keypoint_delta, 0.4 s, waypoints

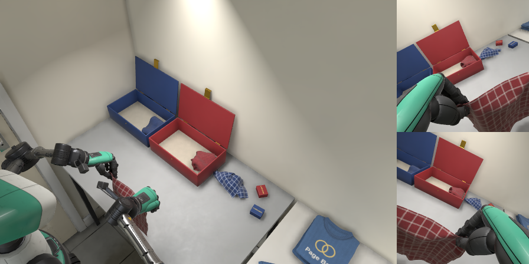R -201 953 557, -16 96 21, 68 -5 73, 0, tips 14 41 125, 22 49 125, 4 48 126, -13 47 122, -27 49 109. L -330 951 675, 22 97 -13, -69 6 -72, 0, tips 13 -40 124, 20 -49 125, 4 -48 126, -12 -47 122, -28 -49 110. Base. Camera 1205, -1 73 69, 100 1 0

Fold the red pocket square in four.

R523542525494501493494502493t503523491i497488496m501493496r500501500l500500500 L524541525494501495494502495t504478491i499511495m500507496r500499500l500500500 B500500500
